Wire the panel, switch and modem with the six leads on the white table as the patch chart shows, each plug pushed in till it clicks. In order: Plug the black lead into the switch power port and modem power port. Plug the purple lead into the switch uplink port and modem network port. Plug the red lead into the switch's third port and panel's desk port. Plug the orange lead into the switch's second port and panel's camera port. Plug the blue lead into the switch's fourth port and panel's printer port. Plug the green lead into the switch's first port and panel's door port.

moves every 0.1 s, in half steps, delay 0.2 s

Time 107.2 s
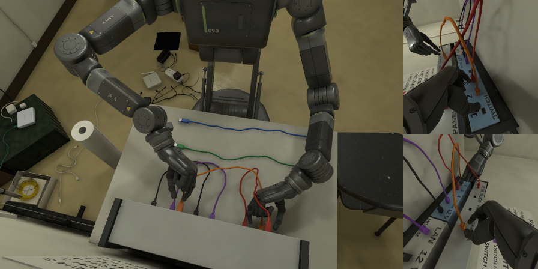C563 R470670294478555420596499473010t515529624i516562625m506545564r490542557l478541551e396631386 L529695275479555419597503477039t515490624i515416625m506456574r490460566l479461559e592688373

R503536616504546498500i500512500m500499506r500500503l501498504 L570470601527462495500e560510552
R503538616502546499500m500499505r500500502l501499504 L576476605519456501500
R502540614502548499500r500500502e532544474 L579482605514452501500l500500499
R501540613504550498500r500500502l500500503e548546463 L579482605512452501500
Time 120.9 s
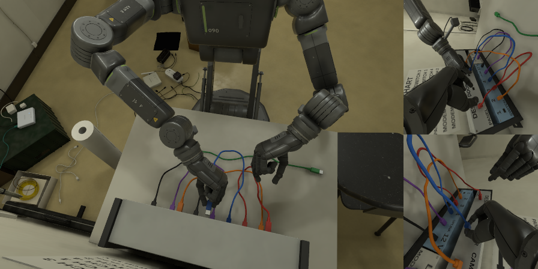C563 R490675284484570430597500478003t515533624i516558625m507545563r490543556l478541551e422609371 L529664297490569428599500487015t515474625i515432625m506456574r490460566l478461559e591683366

hold
R499496494499502494500
R498496488501502488500
R498498488
R498498492
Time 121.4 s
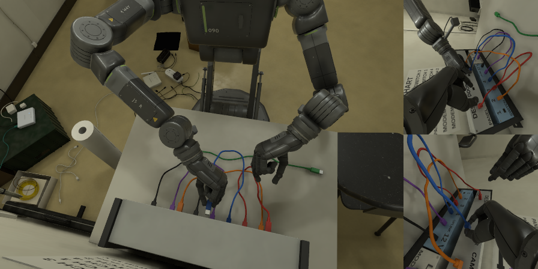C563 R490675283485570430597498477003t515533624i516558625m507545563r490543556l478541551e422610371 L529664297490569428599500487015t515474625i515432625m506456574r490460566l478461559e591683366

R499496494
R497498495
R497498495
R497498495
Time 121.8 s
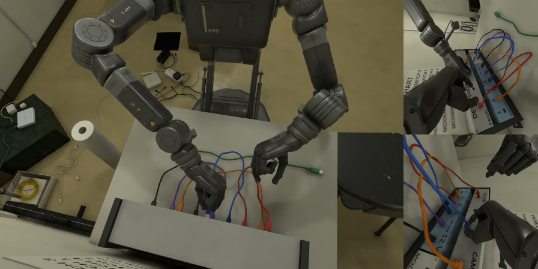C563 R490675281487571430597495477003t515534624i516558625m507545563r490543556l478541551e423609370 L529664297490569428599500487015t515474625i515432625m506456574r490460566l478461559e591683366

hold
hold
R497498499
hold
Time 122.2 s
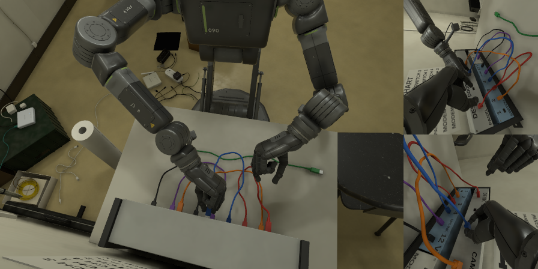C563 R490675280487571430597495477003t515533624i516558625m507545563r490543556l478541551e424609370 L529664297490569428599500487015t515474625i515432625m506456574r490460566l478461559e591683366

hold
R499502503488500502500t503523491i504478490m500500501r500500501
R498504501476502506500t505535483i507467481e447598503
R496504500467502506500t505538480i508464478
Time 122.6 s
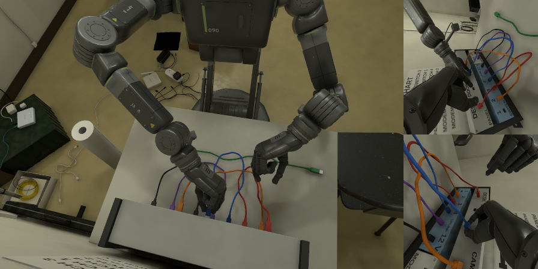C563 R490675280487570430597496477003t515534624i516558625m507545563r490543556l478541551e422612370 L529664297490569428599500487015t515474625i515432625m506456574r490460566l478461559e591683366

R497500499462502509500t505538480m500500499r500500499 L497496504
R495500496465502507500i508464478
R494498492480502504500
R491494487
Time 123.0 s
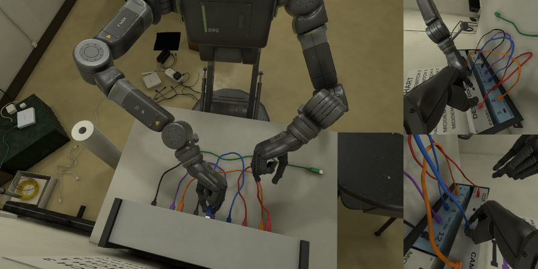C563 R490675280483552416597495477001t516535624i516557625m507545563r490543556l478541551e415633371 L528664297490569428599500487015t515474625i515432625m506456574r490460566l478461559e591683366

R491494482
R490496481
R488496482
R487496480
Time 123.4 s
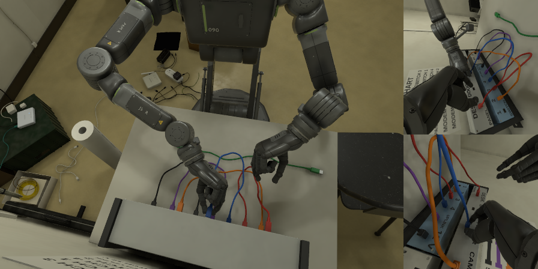C563 R490675279483548414597495478001t516535624i516557625m507545563r490543556l478541551e415634371 L529664297490569428599500487015t515474625i515432625m506456574r490460566l478461559e591683366

hold
R489498483
hold
hold
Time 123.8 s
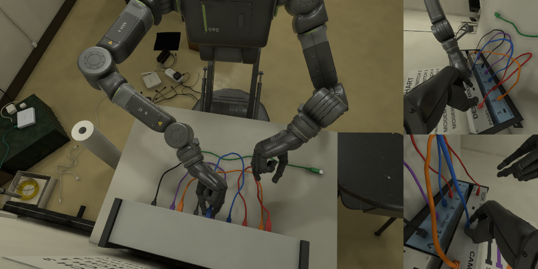C563 R490675278483548414597495478001t516535624i516557625m507545563r490543556l478541551e415634371 L528663297490569428599500487015t515474625i515432625m506456574r490460566l478461559e591683366

R493498495t503531485i506470484 L507504501502492499500t500503500i500497500
R496498505500500500500t501513496i502488496 L518508504503484501500t500508500i500492500
R498498508t500499500i500501500 L528512506505478502500t500513500i500487500
R499494512502500499500 L532512510505474502500t500511500
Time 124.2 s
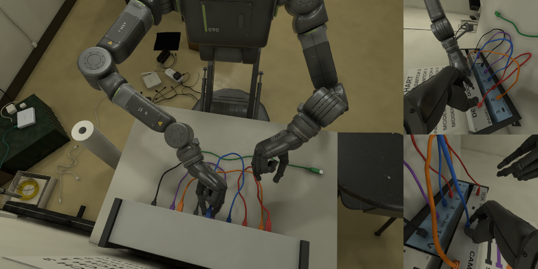C563 R490675278483548414597495478002t516535624i516558625m507545563r490543556l478541551e415634371 L530665298494570428600500492020t515477625i516429625m506456574r490460566l478461559e592684367

R502478529509500500500t501498500i500501500 L539514513504470500500
R502460546519502501500t501498500 L544514515503466501500
R496456565525512500500t500495500i499503499m500500501r500500501l500500501 L549516515504464503500e510520527
R486470576524526498500t499489500i499510499m500499505r500498503l500500503 L548518513506464503500e504520525
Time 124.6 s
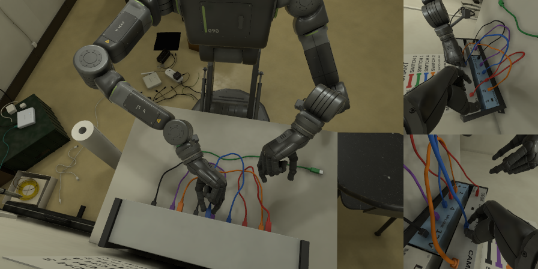C563 R490672283482553417597497477005t516533624i516561625m507545563r490543556l478541551e413627372 L539668299508572431599501513035t515488625i515419625m506456574r490460566l478461559e595687372

R478490573517540498500t499485500i499516500m500499504r500497504l500499503 L547520511507462501500
R471504565510550497500t499483501i499518501m500499507r500497504l501498505e500502500 L546518510507462501500
R469512562504554495500i500512501m500500506r500499506l501499503e506510494 L547518511505462502500
R468512560503554496500t500494500i500506500m500500506l500500503e513508491 L550516512505464502500
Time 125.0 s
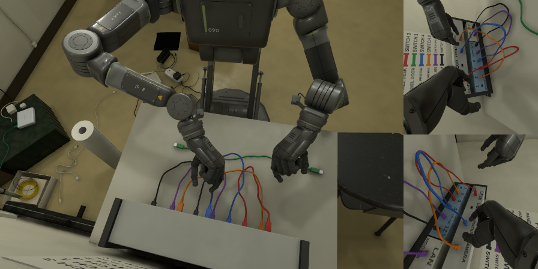C563 R485669298464564432588499453028t515517624i515576625m507544568r490540560l478540555e411622374 L550673302524575439592502539036t515488625i515418625m506456574r490460566l478461559e596690377

R468514560503554496500l500500502e520508487 L550518512505462502500
R469512562503556496500r500500502 L548520513504462500500
R468514560503554496500l501500501 L543526518501464497500
R468514558504554498500l501500501 L540530524498464492500
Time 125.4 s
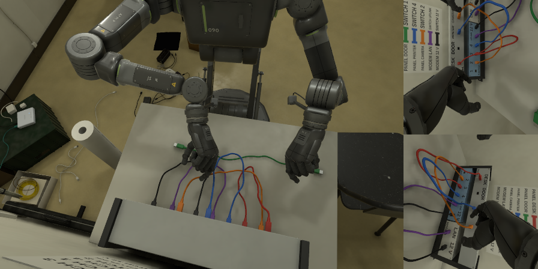C563 R477672311444566451565498424036t515512624i515582625m507543574r490540565l478540558e414623372 L560677305538578450578502562036t515488625i515418625m506456574r490460566l478461559e598693382

R466516559504554498500 L534536530493466488500
R467518561503556496500e530514484 L527540533489468483500
R472530562503554496500e536504483 L522540536488472482500
R478540561504554498500e540496481 L518538534489476483500
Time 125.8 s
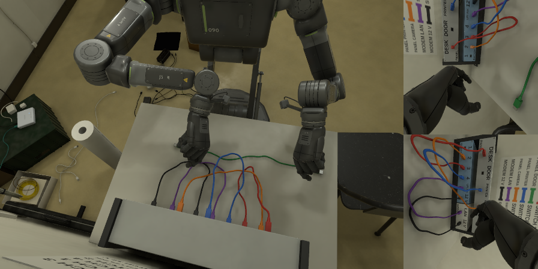C563 R470676323431569476532499405036t515512624i515582625m507543574r490540566l479540559e418626369 L569684310554573458561499579036t515488625i515418625m506456574r490460566l478461559e599697390

R485554560502552499500e552494479 L516536530490478485500
R490562558500550500500e557496479 L514534526490480485500
R492562549500546500500e551498482 L512534523491480487500
R492556540500540500500e544502485 L508534516493482490500
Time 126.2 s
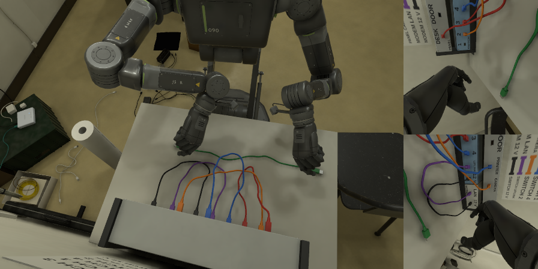C563 R466686336428570502497500400036t515512624i515582625m507543574r490540566l479540559e428625366 L573692316568563463548500588036t515488625i515418625m506456574r490460566l478461559e600701399

R494550528500532500500e539504488 L502532508497484495500
R497544515500526500500e536508490 L499530503499488498500
R498538505502520499500e526508493 L498524501500490500500
R498530501500516500500e522508495 L498520501500492500500
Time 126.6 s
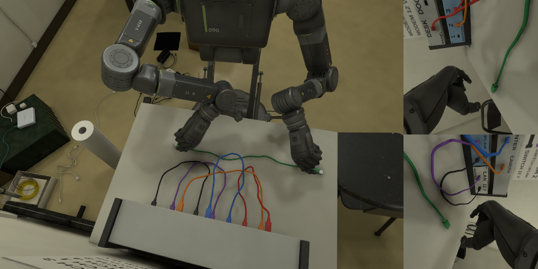C563 R465697343431569519473500404036t515512624i515582625m507543574r490540566l479540559e436626363 L574699319575559469537501593036t515488625i515418625m506456574r490460566l478461559e597703403

R498516501500508500500
hold
hold
hold
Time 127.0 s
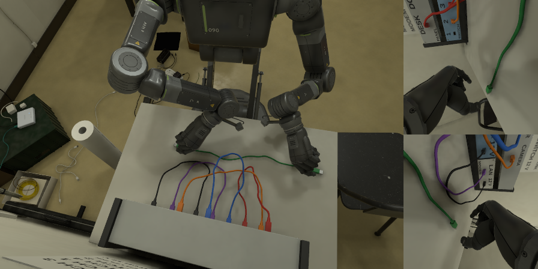C563 R465702343432569525466500406036t515512624i515582625m507543574r490540566l479540559e439628363 L574702319576559472534501594036t515488625i515418625m506456574r490460566l478461559e596704404

hold
hold
R497496499
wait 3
R490522503t500506500i500494500 L506522499t500492500i499506500
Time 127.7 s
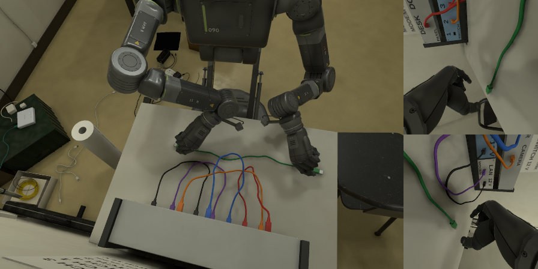C563 R465701343432569525466500406036t515512624i515582625m507543574r490540566l479540559e439627363 L574702319576559472534501594036t515488625i515418625m506456574r490460566l478461559e596704404

R484546504500502500500t500511500i500489500 L512544496t500487500i499511500
R482556505t500512500i500488500 L514554497t500487500i500512500
R484548504t500510500i500488500 L512546496t500489500i500512500
R490534503t500509500i501488500 L506534499t500490500i501512500
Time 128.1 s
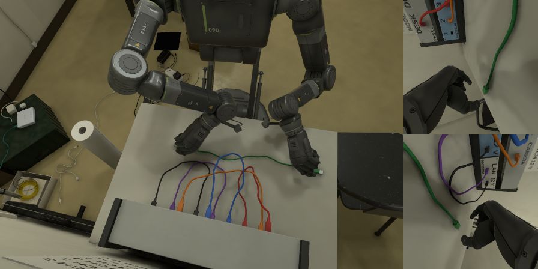C563 R463708343432569525465500406025t515519624i515574625m507543574r490540566l479540559e438632363 L576708318576559472534501594023t515479625i515426625m506456574r490460566l478461559e598704408

R495520503t500509500i501488500 L502520499t500489500i501511500
R499508503t500510500i501494500 Lt500496499i500504499
Rt500500499 Lt500499500i500501500
Rt500503499i501494498m500500499r500501499 Lt501496499i501504499
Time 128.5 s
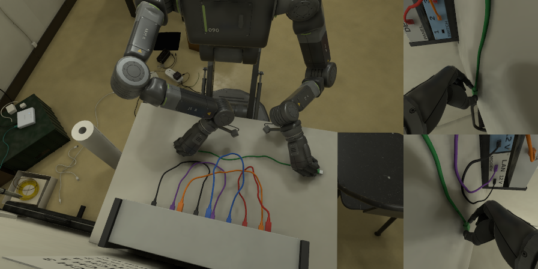C563 R462714343432569525465500406006t515530624i516560626m507543574r490540566l479540559e438636363 L577714317576559472534501594004t515467625i516440626m506456574r490460566l478461559e598704410

Rt501507497i502489496m500500497r500500497l500500498 Lt501490497i501510497m500500497r500500497l501500498
R498500501t501511497i502488496 Lt501485495i502514495
Rt501507498i501494498m500500497r500500497l501500497 Lm500500497r500500497l501500497
Rt500504499i500496499m500500497r500500497 Lm500500497r500500497
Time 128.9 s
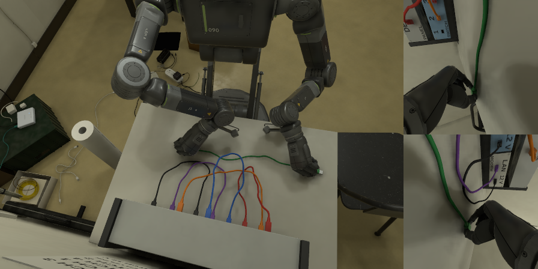C563 R462714343432569525465500406004t515532624i516557625m507544572r490540564l479540558e438636363 L577714317576559472534501594002t515466624i516441625m506456573r490460565l479461558e598704410

Rt500507498i500494498m500500497r500500497l501501498 Lt502487496m500500497l500500498
Rt500506499i500495499m500500497r500500497l500500498 Lm500500497r500500497l500500498
Rt501505499i501496499m500500497l500500498
Rm500500497r500501498l500501498 Lm500500497r500500497l500499498
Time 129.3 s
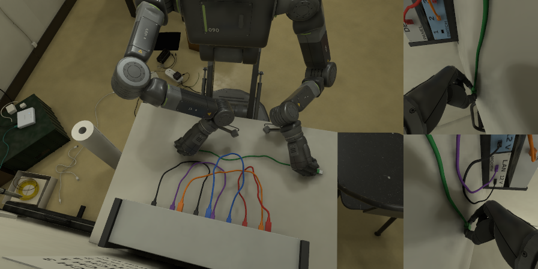C563 R462714343432569525465500406004t515532624i516557625m507544568r490540561l479540555e438636363 L577714317576559472534501594002t515465624i516441625m506456569r491460561l479461555e598704410

Rt501507498i501494498
Rt501508498i501493498m500501498r500501498l500501499
Rt501510497i501491497m500501498r500501498l500501498 Lm500500497r499499498l500499498
Rt501505499i501495499r500501499l500500499
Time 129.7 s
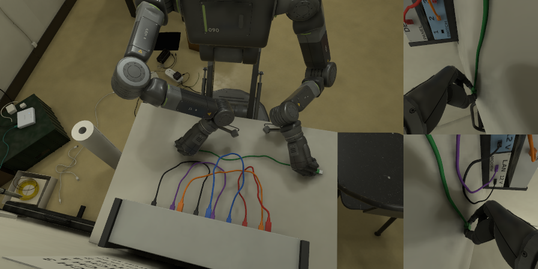C563 R462714343432569525465500406004t515532624i516557625m507544565r490541558l479541553e438636363 L577714317576559472534501594002t515465624i516441625m507456566r491460558l479460553e598704410

Rt500502500i500499500m500499500r500500501
Rt500499500i500501500m500499501l500499501 Lm500499499r500498499l500499499
Rt500499500i500502500
Rt500498500i500502500m500500501
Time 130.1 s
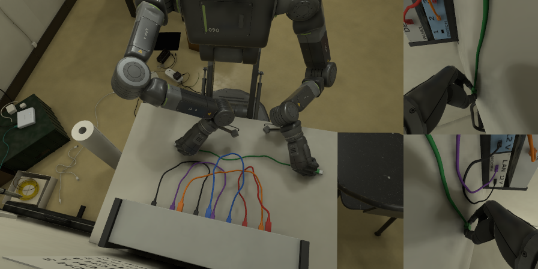C563 R462714343432569525465500406005t515531624i516558625m507544564r490541558l478541552e438636363 L577714317576559472534501594002t515465624i516441625m507455563r490458556l478459551e598704410

Ri500502500
Ri500503500
hold
Rt500501500
hold
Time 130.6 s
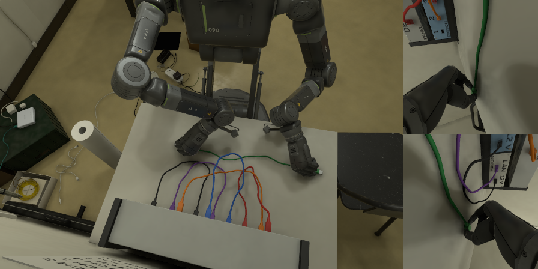C563 R462714343432569525465500406008t515529624i516559625m507544565r490541558l478541552e438636363 L577714317576559472534501594002t515465624i516441625m507455563r490457556l478458551e598704410

Ri499502500
hold
Rt500501500
Ri500500501
Rt500505500i500497501m499499509r500499508l501498507
Ri500496500
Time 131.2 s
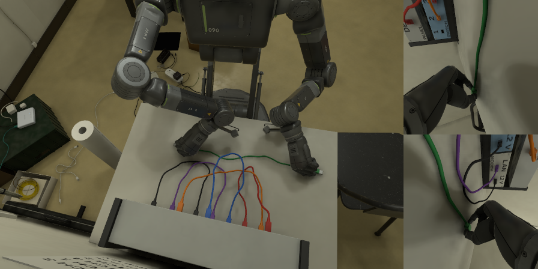C563 R462714343432569525465500406008t515530624i515561625m507544565r490541558l478541552e438636363 L577714317576559472534501594002t515465624i516441625m507455563r490457556l478458551e598704410

Rt500505500i501494500
Rt501502500i501495499
Rt501507498i502490497m500501499r500501499l500501499
Rt501513495i502486494m500500497r500500497l500500497
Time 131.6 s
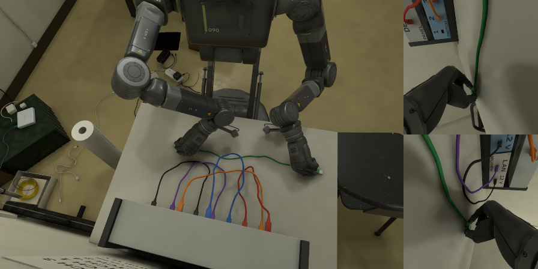C563 R462714343432569525465500406003t515533625i515560626m506543574r490540566l479539559e438636363 L577714317576559472534501594002t515465624i516441625m507455563r490457556l478458551e598704410

Rt501515494i502485494m500500497l501500497
Rt501513496i502489496m500500497r500500497l501500497
Rt501507498i501493498m500500497r500500497
Rt501506498i501494498m500500497l500500498
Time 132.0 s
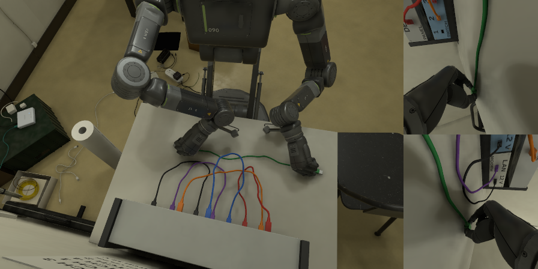C563 R462714343432569525465500406002t515534624i516558625m506544571r491540563l479539557e438636363 L577714317576559472534501594002t515465624i516441625m507455563r490457556l478458551e598704410

Rm500500497r500500497l500501498
Rm500500497
Rm500500497r499501498l500501499
Rt501505499i501495499
Rt500502500i500498500m500500501r500500501
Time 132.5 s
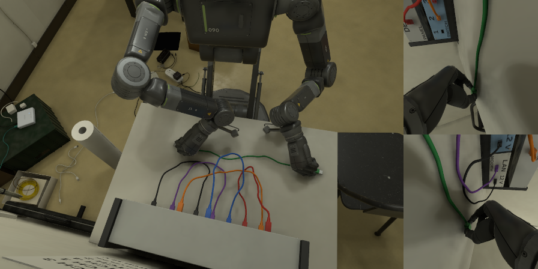C563 R462714343432569525465500406003t515533624i516558625m506544566r490540559l479540553e438636363 L577714317576559472534501594002t515465624i516441625m507455563r490457556l478458551e598704410

Rt500499500i500501500
hold
Rt500499500i500502500
Rt500498500i500503500
hold
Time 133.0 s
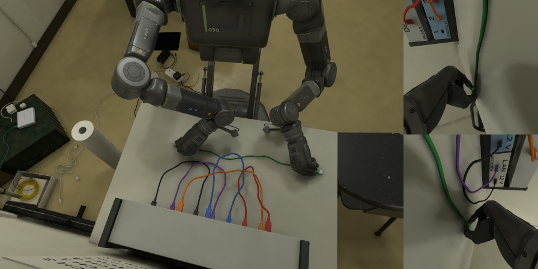C563 R462714343432569525465500406005t515531624i516559625m506544567r490540560l479540553e438636363 L577714317576559472534501594002t515465624i516441625m507455563r490457556l478458551e598704410

Ri499503500
Rt500501500i499503500
Ri499503500
hold
